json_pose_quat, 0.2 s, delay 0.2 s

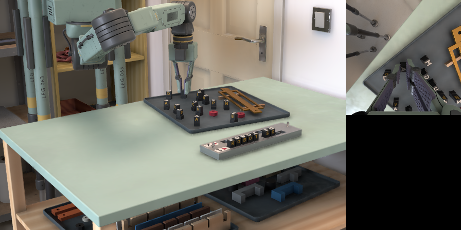R 352 274 40, 0 0 -100, 61 79 0, 12. Base. Camera 2009 -460 534, -88 37 -31, 39 92 -2
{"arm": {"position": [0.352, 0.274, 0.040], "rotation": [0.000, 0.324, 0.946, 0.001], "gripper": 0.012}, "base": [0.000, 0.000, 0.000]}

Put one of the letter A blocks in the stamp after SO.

{"arm": {"position": [0.356, 0.275, 0.078], "gripper": 0.008}}
